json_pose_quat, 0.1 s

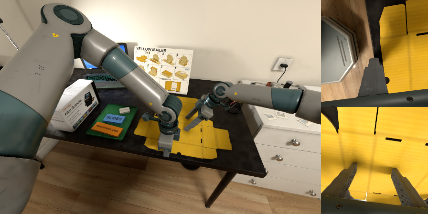R 665 -20 19, 0 48 -88, -100 0 0, 79. L 457 59 23, 0 1 -100, 100 1 0, 0. Base. Head 12 40. Camera 136 17 559, 75 16 -64, 21 -98 0
{"right": {"position": [0.665, -0.020, 0.019], "rotation": [0.176, -0.686, 0.684, 0.176], "gripper": 0.079}, "left": {"position": [0.457, 0.059, 0.023], "rotation": [0.003, -0.705, -0.709, -0.002], "gripper": 0.000}, "base": [0.000, 0.000, 0.000], "head": [0.210, 0.697]}

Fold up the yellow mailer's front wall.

{"right": {"position": [0.665, -0.019, 0.005], "rotation": [0.173, -0.687, 0.684, 0.173]}, "left": {"position": [0.460, 0.060, 0.016], "rotation": [0.003, -0.705, -0.709, -0.001]}, "head": [0.208, 0.697]}
